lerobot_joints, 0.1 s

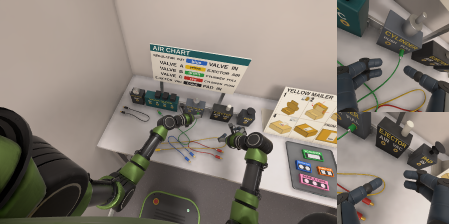R joints 10 -7 108 35 -89 36, 540 -223 116, 70 0 -72, 40 -83 40, 40, tips 0 -29 130, 12 28 131, -12 28 131. L joints -17 0 89 59 -39 80, 600 2 96, 63 -20 -75, 17 -91 38, 41, tips 0 30 130, 12 -28 131, -12 -28 131. Torso joints 761. Base. Camera 101 16 904, 52 13 -84, 24 -97 0
{"right_j1.pos": 10.2, "right_j2.pos": -6.9, "right_j3.pos": 107.9, "right_j4.pos": 34.6, "right_j5.pos": -88.7, "right_j6.pos": 35.8, "right_grip.pos": 32, "right_thumb_x.pos": 0.0, "right_thumb_y.pos": -28.9, "right_thumb_z.pos": 129.8, "right_index_x.pos": 11.5, "right_index_y.pos": 28.5, "right_index_z.pos": 130.7, "right_middle_x.pos": -11.5, "right_middle_y.pos": 28.5, "right_middle_z.pos": 130.7, "left_j1.pos": -16.6, "left_j2.pos": 0.3, "left_j3.pos": 89.1, "left_j4.pos": 59.3, "left_j5.pos": -39.0, "left_j6.pos": 79.7, "left_grip.pos": 32, "left_thumb_x.pos": 0.0, "left_thumb_y.pos": 29.6, "left_thumb_z.pos": 129.6, "left_index_x.pos": 11.5, "left_index_y.pos": -28.0, "left_index_z.pos": 130.7, "left_middle_x.pos": -11.5, "left_middle_y.pos": -27.9, "left_middle_z.pos": 130.7, "t1.pos": 761.5, "forward.pos": 0.0, "left.pos": 0.0, "turn_left.pos": 0.0}

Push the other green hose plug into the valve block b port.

{"right_j1.pos": 10.1, "right_j2.pos": -6.8, "right_j3.pos": 107.8, "right_j4.pos": 34.6, "right_j5.pos": -88.7, "right_j6.pos": 35.8, "right_grip.pos": 32, "right_thumb_x.pos": 0.0, "right_thumb_y.pos": -28.7, "right_thumb_z.pos": 129.7, "right_index_x.pos": 11.5, "right_index_y.pos": 28.4, "right_index_z.pos": 130.6, "right_middle_x.pos": -11.5, "right_middle_y.pos": 28.4, "right_middle_z.pos": 130.6, "left_j1.pos": -11.6, "left_j2.pos": -7.0, "left_j3.pos": 96.3, "left_j4.pos": 68.7, "left_j5.pos": -37.2, "left_j6.pos": 73.6, "left_grip.pos": 32, "left_thumb_x.pos": 0.0, "left_thumb_y.pos": 29.6, "left_thumb_z.pos": 129.5, "left_index_x.pos": 11.5, "left_index_y.pos": -28.0, "left_index_z.pos": 130.6, "left_middle_x.pos": -11.5, "left_middle_y.pos": -27.8, "left_middle_z.pos": 130.8, "t1.pos": 761.5, "forward.pos": 0.0, "left.pos": 0.0, "turn_left.pos": 0.0}
